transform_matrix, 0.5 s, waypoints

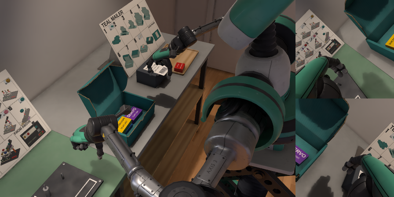R 461 -165 885, 0 0 -100, 100 4 0, 67, tips 15 6 124, 24 87 126, 7 88 125, -10 41 66, -21 39 60. L 475 315 885, -1 -1 -100, -97 26 0, 56, tips 15 -12 125, 23 -83 125, 6 -82 125, -9 -40 65, -22 -39 59. Base. Camera 12 793 1635, 36 -68 -64, -89 -46 -1
right matrix: -0.039 0.999 0.002 0.461 0.999 0.039 0.001 -0.165 0.001 0.002 -1.000 0.885; gripper: 0.067; thumb: 0.015 0.006 0.124; index: 0.024 0.087 0.126; middle: 0.007 0.088 0.125; ring: -0.010 0.041 0.066; little: -0.021 0.039 0.060
left matrix: -0.255 -0.967 -0.005 0.475 -0.967 0.255 -0.010 0.315 0.011 0.002 -1.000 0.885; gripper: 0.056; thumb: 0.015 -0.012 0.125; index: 0.023 -0.083 0.125; middle: 0.006 -0.082 0.125; ring: -0.009 -0.040 0.065; little: -0.022 -0.039 0.059
base: 0.000 0.000 0.000

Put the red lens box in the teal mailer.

right matrix: -0.196 0.981 0.002 0.468 0.981 0.196 -0.004 -0.373 -0.005 0.001 -1.000 0.882; index: 0.023 0.087 0.125
left matrix: -0.255 -0.967 -0.005 0.475 -0.967 0.255 -0.009 0.315 0.011 0.003 -1.000 0.885; index: 0.023 -0.083 0.126; little: -0.021 -0.039 0.060
